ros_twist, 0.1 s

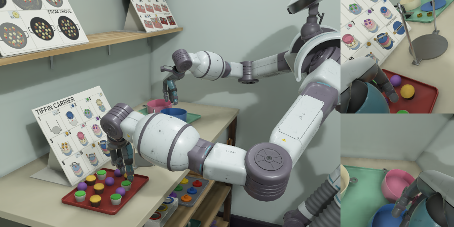R 746 -331 133, 0 0 -100, 54 -84 0, 91, tips 22 -37 138, 30 83 155, 6 65 154. L 712 409 67, -18 -6 -98, -69 72 9, 28, tips 21 -24 153, 22 -92 155, 8 -54 93. Base. Camera 289 1497 635, 23 -93 -29, -97 -24 1

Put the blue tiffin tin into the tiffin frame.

right_twist: {linear: {x: 0.000, y: 0.000, z: 0.000}, angular: {x: 0.00, y: 0.00, z: 0.00}}
right_gripper: {position: 0.089}
right_thumb: {thumb_x: 0.000, thumb_y: 0.000, thumb_z: 0.000}
right_index: {index_x: 0.000, index_y: -0.015, index_z: 0.000}
right_middle: {middle_x: 0.000, middle_y: 0.000, middle_z: 0.000}
left_twist: {linear: {x: 0.000, y: 0.000, z: 0.000}, angular: {x: 0.00, y: 0.00, z: 0.00}}
left_gripper: {position: 0.028}
left_thumb: {thumb_x: 0.000, thumb_y: 0.000, thumb_z: 0.000}
left_index: {index_x: 0.000, index_y: 0.000, index_z: 0.000}
left_middle: {middle_x: 0.000, middle_y: 0.000, middle_z: 0.000}
cmd_vel: {linear: {x: 0.000, y: 0.000}, angular: {z: 0.00}}
